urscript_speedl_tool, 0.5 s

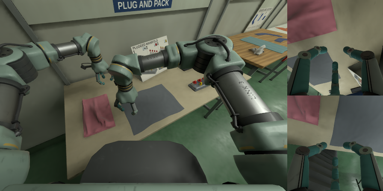R -69 433 297, 1 100 0, 99 -1 15, 50, tips 0 -33 147, 28 16 147, -28 17 147. L -248 433 529, 3 99 11, -64 -6 76, 50, tips 0 33 147, 28 -16 147, -28 -16 147. Base. Head 0 48. Camera 602, 1 75 67, 100 -1 0

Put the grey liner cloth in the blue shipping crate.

speedl(in_tool([-0.002, 0.009, -0.001, 0.01, 0.00, 0.00]), a=5) # right
rq_move(166) # right
set_thumb([0.000, 0.000, 0.000]) # right
set_index([0.000, 0.000, 0.000]) # right
set_middle([0.000, 0.000, 0.000]) # right
speedl(in_tool([-0.007, -0.005, -0.002, -0.01, 0.01, 0.00]), a=5) # left
rq_move(164) # left
set_thumb([0.000, 0.000, 0.000]) # left
set_index([0.000, 0.000, 0.000]) # left
set_middle([0.000, 0.000, 0.000]) # left
set_base([0.038, -0.198, -0.355])
set_head([0.00, 0.00])
